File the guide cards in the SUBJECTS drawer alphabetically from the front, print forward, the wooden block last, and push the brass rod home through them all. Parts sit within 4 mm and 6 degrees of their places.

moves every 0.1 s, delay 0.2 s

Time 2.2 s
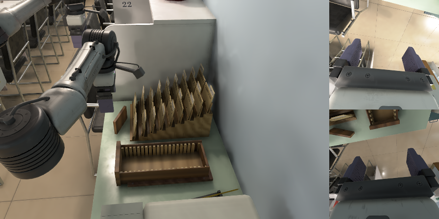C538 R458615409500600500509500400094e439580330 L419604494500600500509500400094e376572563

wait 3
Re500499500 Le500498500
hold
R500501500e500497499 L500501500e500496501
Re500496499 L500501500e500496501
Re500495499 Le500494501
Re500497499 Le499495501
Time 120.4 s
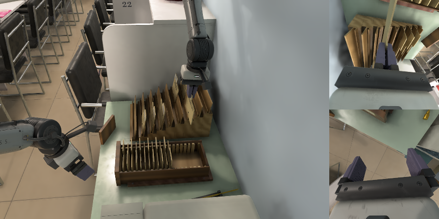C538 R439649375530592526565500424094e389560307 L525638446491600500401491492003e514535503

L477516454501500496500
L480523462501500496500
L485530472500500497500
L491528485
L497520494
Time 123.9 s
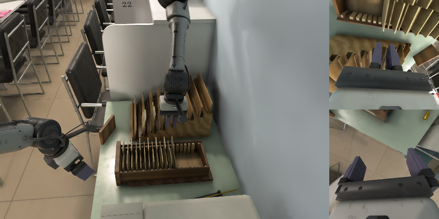C538 R439649375530592526565500424094e388560307 L508658434494600500401494492014e510556490

L491491544500500506500
L492495539500500506500
L494501525
L496506513500500502500
hold
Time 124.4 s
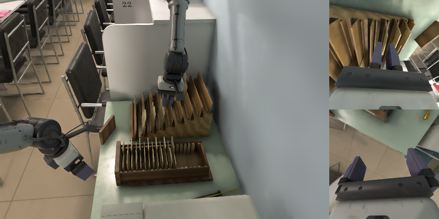C538 R439649375530592526565500424094e388560307 L504653457483599499402483492014e509542505

L499502501
hold
L500500500
L500501500
L499508500
L497515499
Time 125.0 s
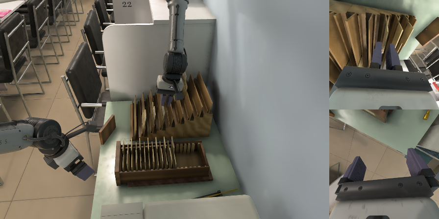C538 R439649375530592526565500424094e388560307 L503655459482598499402482492014e509542505

L495518499e499513491
L496516499
L499510499
hold
hold
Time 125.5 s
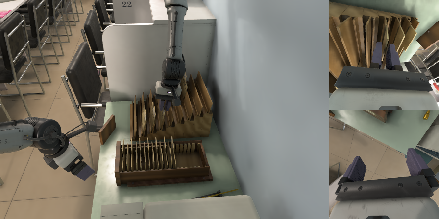C538 R439649375530592526565500424094e388560307 L502662459482598499402482492014e508547502

L500500500500500500486
hold
hold
hold
hold
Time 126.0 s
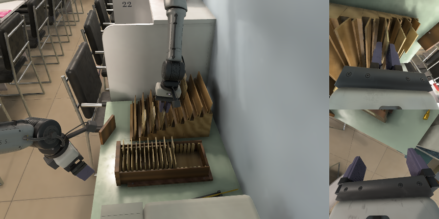C538 R439649375530592526565500424094e388560307 L501663459482598499402482492009e508548502

hold
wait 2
L501493500
L502484500
L504470498
L505462493500500499500
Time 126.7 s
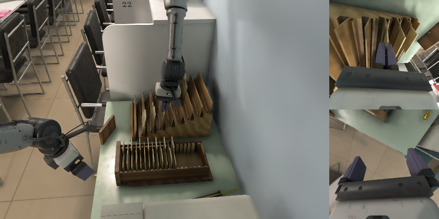C538 R439649375530592526565500424094e388560307 L501662459482598499402482492003e508547502

L508466481500500498500
L510477469500500497500
L511490457500500496500
L512499450500500496500
L513504447501500495500
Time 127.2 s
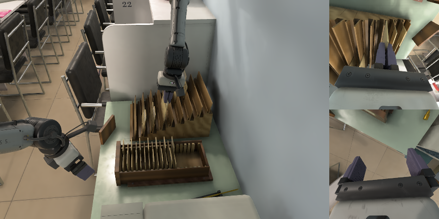C538 R439649375530592526565500424094e388560307 L505646451485599499401485492003e511538505

L514506447501500495500
L513508447500500495500
L513510449500500495500e503524460
L512513453500500495500e502522459
L510516459500500495500
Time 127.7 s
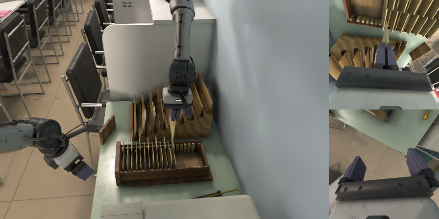C538 R439649375530592526565500424094e388560307 L511648424493600500401493492003e513552489

L506517474
L502515488
L501509498
L500503500
hold
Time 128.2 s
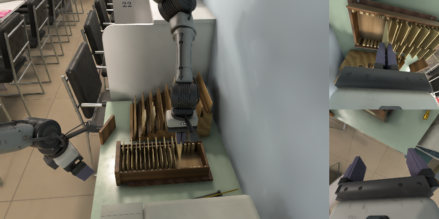C538 R439649375530592526565500424094e388560307 L515656406499600500400499492003e511562473

hold
L500506500501500499500
L501514501
L500519500
L500521500
